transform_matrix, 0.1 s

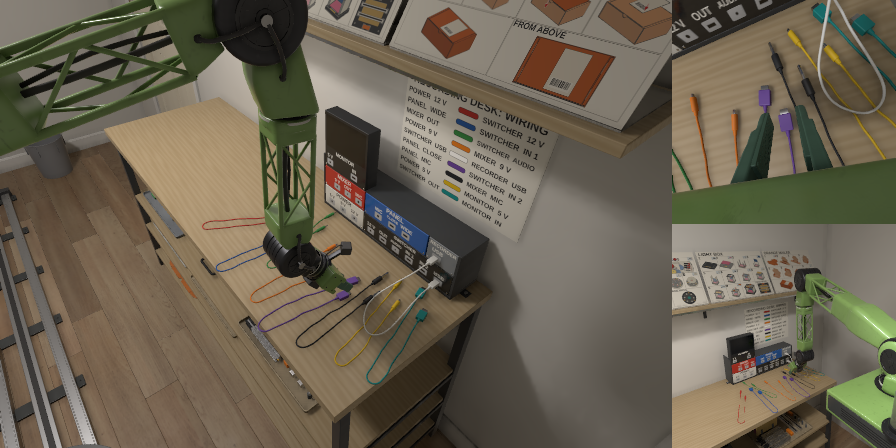R 888 -101 876, 61 1 -80, 1 -100 -1, 30. Base. Camera 483 -692 1676, 41 65 -65, 85 -53 1
matrix: 0.795 0.013 0.606 0.888 0.006 -1.000 0.012 -0.101 0.606 -0.006 -0.795 0.876; gripper: 0.030
base: 0.000 0.000 0.000

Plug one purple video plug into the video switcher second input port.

matrix: 0.796 0.006 0.605 0.878 0.002 -1.000 0.007 -0.096 0.605 -0.004 -0.796 0.863
